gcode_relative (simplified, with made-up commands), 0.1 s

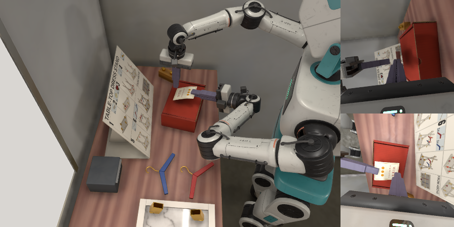R 578 -62 169, 0 0 -100, 99 15 0, 0. L 494 -72 139, 97 -6 -24, -24 -3 -97, 0. Base. Camera 238 754 1066, 26 -57 -78, -91 -41 0

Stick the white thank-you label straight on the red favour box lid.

T1 G91 G1 X0.0 Y0.0 Z-0.5 A0.0 B0.0 C0.0 S1.2
T2 G91 G1 X-0.3 Y0.4 Z-2.5
